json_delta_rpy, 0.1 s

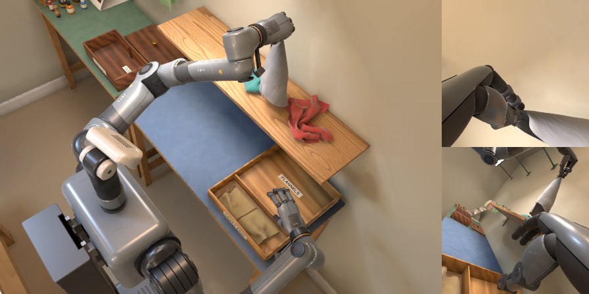R 499 -184 1092, 25 66 -71, 26 66 71, 70, tips 17 4 124, 27 89 125, 6 90 125, -16 90 121. L 698 96 1527, 62 35 -70, -78 29 -55, 0, tips 13 -37 124, 24 -50 125, 6 -51 125, -13 -47 121. Base. Camera -48 -476 2259, 39 42 -82, 78 -63 5

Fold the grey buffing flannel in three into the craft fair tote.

{"right": {"grip": 0.72}, "left": {"position": {"x": -5.1, "y": -0.2, "z": -10.7}, "rotation": {"roll": -0.2, "pitch": 0.7, "yaw": 0.2}}}
